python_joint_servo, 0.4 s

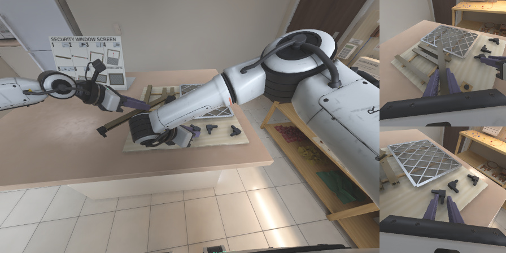R joints 104 -7 -117 91 -107 99 140, 503 -54 929, 53 -52 -67, -70 -72 1, 28. L joints 105 54 -111 99 -75 31 -9, 604 144 1001, 51 -57 -64, -74 -67 1, 23. Torso joints 344. Base. Head -5 45. Camera 151 -7 1315, 70 -6 -71, -9 -100 0
right.servo_j([1.823, -0.114, -2.034, 1.591, -1.861, 1.727, 2.446])
right.gripper.move(0.028)
left.servo_j([1.840, 0.937, -1.933, 1.732, -1.302, 0.539, -0.162])
left.gripper.move(0.023)
torso.move(0.344)
base.move(0.000, 0.000, 0.000)
head.move(-0.087, 0.786)

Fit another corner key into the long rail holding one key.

right.servo_j([1.820, -0.112, -2.037, 1.590, -1.864, 1.724, 2.447])
right.gripper.move(0.000)
left.gripper.move(0.000)
head.move(-0.084, 0.786)
